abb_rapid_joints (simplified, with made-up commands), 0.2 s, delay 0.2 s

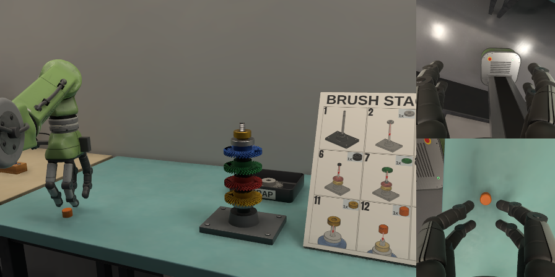R joints -5 6 42 57 131 133 138, 549 -154 48, -1 0 -100, 100 -3 -1, 33, tips 19 -25 146, 18 24 146, -18 24 147, -18 -25 147. L joints -4 -60 93 85 106 164 -160, 345 178 166, 0 0 -100, 0 -100 0, 126, tips 18 74 147, 18 -74 147, -18 -74 147, -18 74 147. Torso joints 744. Base. Camera -233 -551 360, 97 11 -23, 11 -99 -4
T_ROB_R: MoveAbsJ [-5.4,6.0,42.3,56.5,131.0,133.0,138.1], v10, fine, tool0;
T_ROB_R: g_MoveTo 33.4;
T_ROB_R: Set_thumb [18.5,-24.9,146.5];
T_ROB_R: Set_index [18.4,24.5,146.3];
T_ROB_R: Set_middle [-18.4,24.5,146.7];
T_ROB_R: Set_ring [-18.4,-24.9,147.0];
T_ROB_L: MoveAbsJ [-4.2,-59.9,93.2,84.9,106.1,163.6,-159.7], v10, fine, tool0;
T_ROB_L: g_MoveTo 126.1;
T_ROB_L: Set_thumb [18.4,74.0,146.6];
T_ROB_L: Set_index [18.4,-74.1,146.5];
T_ROB_L: Set_middle [-18.4,-74.1,146.5];
T_ROB_L: Set_ring [-18.4,74.1,146.5];
Set_torso [743.8];
Set_base [0.0,0.0,0.0];

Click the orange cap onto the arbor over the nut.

T_ROB_R: MoveAbsJ [-5.1,5.9,42.0,56.7,131.3,132.6,138.3], v10, fine, tool0;
T_ROB_R: g_MoveTo 33.3;
T_ROB_R: Set_index [18.4,24.8,146.2];
T_ROB_R: Set_middle [-18.4,24.8,146.8];
T_ROB_R: Set_ring [-18.4,-25.2,147.0];
T_ROB_L: MoveAbsJ [-4.2,-59.9,93.3,84.9,106.1,163.6,-159.7], v10, fine, tool0;
Set_base [0.1,0.0,0.0];
